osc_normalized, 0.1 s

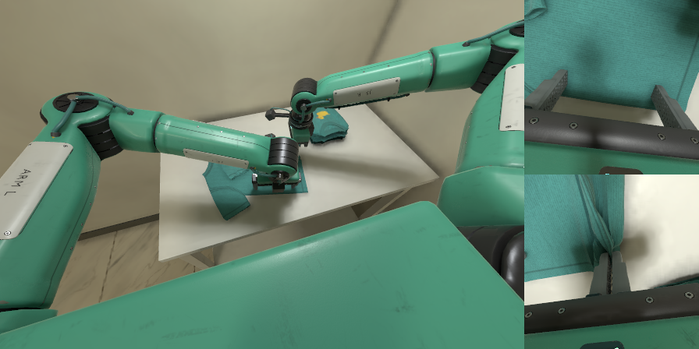R 519 -260 38, 1 -1 -100, 97 -24 1, 3. L 410 -151 16, 24 -6 -97, -24 -97 0, 110. Camera 123 -23 530, 54 -16 -82, -29 -96 0

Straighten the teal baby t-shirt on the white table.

[0.023, -0.010, 0.026, 0.000, 0.000, 0.000, 0.97, 0.000, 0.000, 0.000, 0.000, 0.000, 0.000, -1.00]
